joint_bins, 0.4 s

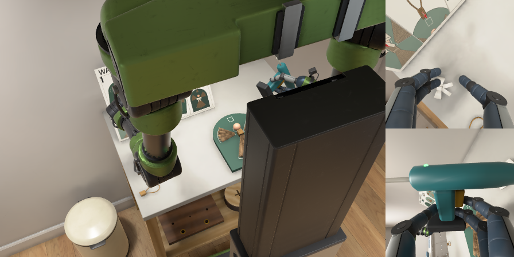R joints 48 -3 70 103 -103 54, 462 -298 196, 73 57 -37, -11 -43 -89, 34, tips 0 -29 145, 12 31 146, -12 15 147. L joints 7 6 73 29 -101 30, 486 199 66, 24 -11 -97, -73 -67 -10, 33, tips 0 26 145, 12 -24 146, -12 -24 146. Torso joints 839. Base. Camera -429 303 1234, 61 -18 -77, -35 -94 -5

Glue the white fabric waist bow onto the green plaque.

128 128 128 128 128 128 39 128 128 128 128 128 128 128 128 128 134 134 120 119 122 120 66 128 128 128 128 128 128 128 128 128 128 128 128 128
